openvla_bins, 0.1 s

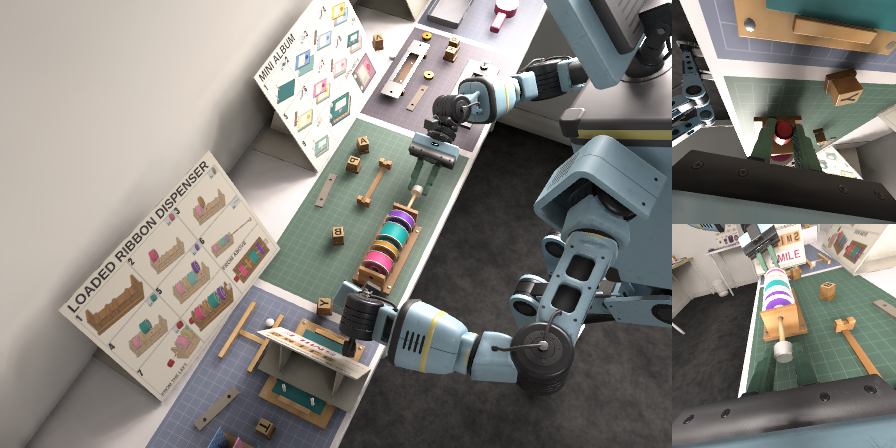R 197 -86 1474, -39 92 -9, -90 -36 24, 24. L 59 153 1313, 7 -6 100, -86 -51 3, 25. Base. Camera 1235, -1 -55 -84

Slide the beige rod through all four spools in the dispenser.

127 130 126 128 128 128 0 128 128 128 128 128 128 0 128 128 128
